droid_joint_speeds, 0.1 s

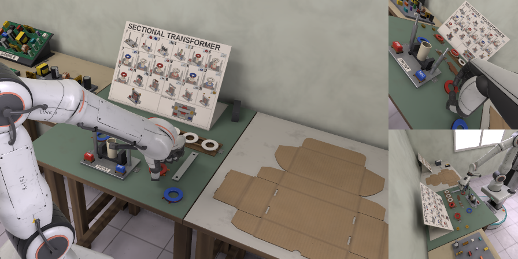R joints 31 -10 141 54 38 -106, 479 -97 19, 11 3 -99, 96 25 11, 6, tips 24 47 154, 25 87 156, 9 62 105, -14 57 94, -30 56 85. Torso joints 357. Base. Camera -444 -493 899, 77 24 -58, 33 -94 5

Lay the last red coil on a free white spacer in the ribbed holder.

[0.02, 0.05, 0.02, 0.10, -0.02, -0.13, 0.95, 0.000, 0.000, 0.000, 0.000, 0.000, 0.000, 0.000, 0.000, 0.000, 0.000, 0.000, 0.000, 0.000, 0.000, 0.000, 0.000, 0.000, 0.000, 0.00]
